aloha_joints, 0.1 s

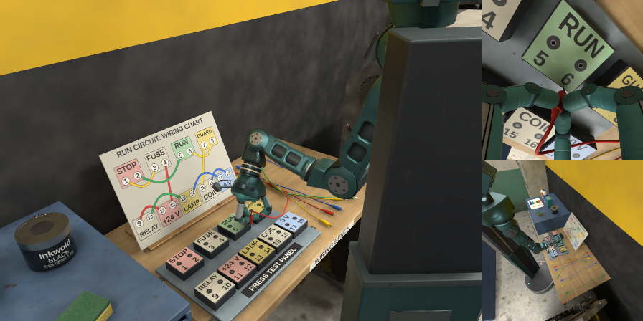R joints -53 11 93 41 -104 94, 239 324 56, 0 1 -100, 86 -51 0, 9, tips 0 -13 135, 8 5 133, -13 8 136. Torso joints 775. Base. Camera -655 310 757, 87 3 -48, 1 -100 -4
[-0.919, 0.189, 1.615, 0.721, -1.817, 1.635, 0.06, 0.000, -0.013, 0.135, 0.008, 0.005, 0.133, -0.013, 0.008, 0.136, 0.775, 0.000, 0.000, 0.000]

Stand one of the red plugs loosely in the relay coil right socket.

[-0.909, 0.219, 1.582, 0.721, -1.821, 1.625, 0.00, 0.000, -0.011, 0.133, 0.009, 0.005, 0.133, -0.008, 0.005, 0.132, 0.775, 0.000, 0.000, 0.000]
